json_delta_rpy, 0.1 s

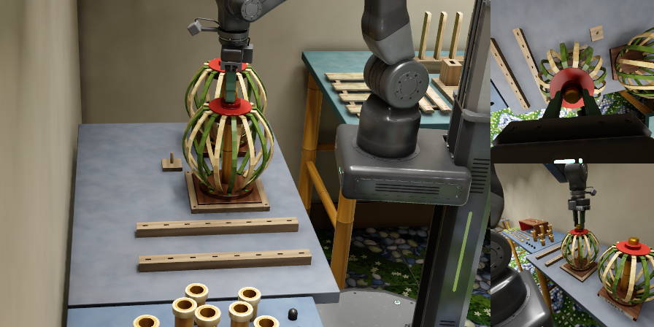R 445 86 1023, 0 0 -100, 0 -100 0, 39. Base. Camera 410 1807 1742, 0 -89 -46, -100 -2 5

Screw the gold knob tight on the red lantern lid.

{"arm": {"position": {"x": 0.0, "y": 0.1, "z": 0.6}, "rotation": {"roll": 0.0, "pitch": 0.1, "yaw": 12.0}}}
